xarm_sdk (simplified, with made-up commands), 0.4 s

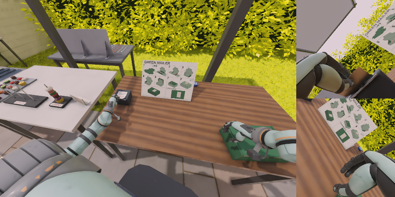R 420 -188 182, 4 3 -100, 87 50 5, 26, tips 13 20 104, 18 58 105, 4 59 105. L 462 473 102, 83 24 -50, -48 -14 -86, 0, tips 13 -34 104, 18 -42 105, 4 -43 104. Base. Head 26 42. Camera 108 37 620, 61 32 -72, 43 -90 -3
right.set_servo_cartesian([420.3, -188.4, 182.3, 177.0, -0.3, 120.0])
right.set_gripper_position(272)
right.move_thumb(12.5, 20.0, 104.5)
right.move_index(17.5, 58.1, 105.5)
right.move_middle(3.6, 58.7, 105.1)
left.set_servo_cartesian([461.9, 472.9, 102.0, -120.1, -0.2, -73.6])
left.set_gripper_position(0)
left.move_thumb(12.5, -34.0, 103.6)
left.move_index(17.6, -42.3, 105.4)
left.move_middle(3.7, -43.2, 104.4)
base.move(0.0, 0.0, 0.0)
head.move(25.7, 42.1)

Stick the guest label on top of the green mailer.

right.set_servo_cartesian([419.7, -188.7, 182.7, 177.0, -0.3, 120.0])
right.set_gripper_position(271)
right.move_thumb(12.7, 20.5, 104.7)
right.move_index(17.5, 58.4, 105.5)
right.move_middle(3.6, 58.3, 105.3)
left.set_servo_cartesian([469.6, 473.9, 163.8, -120.0, -0.1, -73.6])
left.move_thumb(13.6, -42.6, 100.6)
left.move_index(16.9, -35.1, 102.5)
left.move_middle(4.2, -39.9, 103.5)
base.move(0.0, -0.1, 0.0)
